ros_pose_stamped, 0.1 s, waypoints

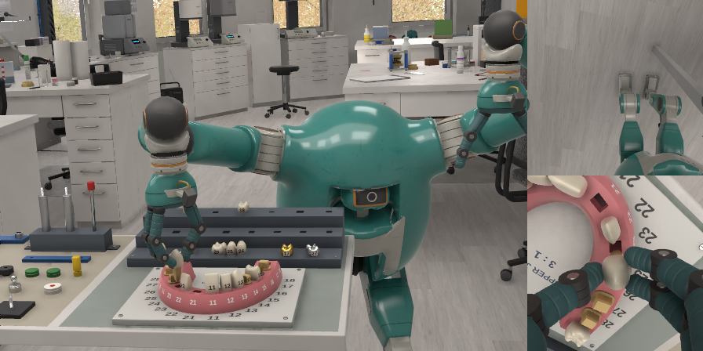R 637 -397 99, -1 0 -100, 53 -85 -1, 13, tips 0 -16 145, 12 15 147, -12 15 146. L 499 199 208, 0 0 -100, 0 -100 0, 126, tips 0 75 145, 12 -74 147, -12 -74 147. Base. Camera 1867 -270 510, -97 2 -22, 3 100 -4
right_pose: {position: {x: 0.6367, y: -0.3974, z: 0.0994}, orientation: {x: -0.961, y: -0.276, z: 0.003, w: 0.003}}
right_gripper: {position: 0.0135}
right_thumb: {thumb_x: 0.0000, thumb_y: -0.0159, thumb_z: 0.1455}
right_index: {index_x: 0.0115, index_y: 0.0147, index_z: 0.1468}
right_middle: {middle_x: -0.0115, middle_y: 0.0146, middle_z: 0.1461}
left_pose: {position: {x: 0.4993, y: 0.1994, z: 0.2082}, orientation: {x: 1.000, y: 0.000, z: 0.000, w: 0.001}}
left_gripper: {position: 0.1261}
left_thumb: {thumb_x: 0.0000, thumb_y: 0.0751, thumb_z: 0.1454}
left_index: {index_x: 0.0115, index_y: -0.0740, index_z: 0.1466}
left_middle: {middle_x: -0.0115, middle_y: -0.0740, middle_z: 0.1465}
base: {forward: 0.0000, left: 0.0000, turn_left: 0.000}

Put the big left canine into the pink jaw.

right_pose: {position: {x: 0.6375, y: -0.3964, z: 0.0994}, orientation: {x: -0.961, y: -0.278, z: 0.002, w: 0.000}}
right_gripper: {position: 0.0005}
right_thumb: {thumb_x: 0.0000, thumb_y: -0.0108, thumb_z: 0.1440}
right_index: {index_x: 0.0115, index_y: 0.0102, index_z: 0.1452}
right_middle: {middle_x: -0.0115, middle_y: 0.0114, middle_z: 0.1452}
left_pose: {position: {x: 0.5001, y: 0.1994, z: 0.2085}, orientation: {x: 1.000, y: 0.001, z: 0.000, w: 0.000}}
base: {forward: 0.0001, left: -0.0002, turn_left: 0.000}
